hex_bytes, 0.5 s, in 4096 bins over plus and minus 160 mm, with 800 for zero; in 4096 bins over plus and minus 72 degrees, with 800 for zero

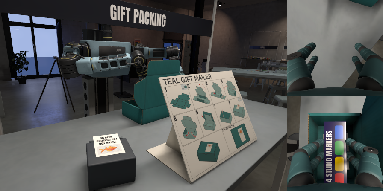R 59 243 914, 38 87 32, 64 0 -77, 47, tips 19 -32 131, 19 31 131, -19 33 131, -19 -33 131. L 222 229 1103, 18 96 -22, -82 27 50, 88, tips 19 52 131, 19 -52 131, -19 -52 131, -19 52 131. Base. Camera 349, 1 26 97, 100 -3 0

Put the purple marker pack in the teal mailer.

70A8239C98008008008258007B77FE8008497FF80083F8268007C1827800800800800800800346800800800800800800800800800800800800800800800
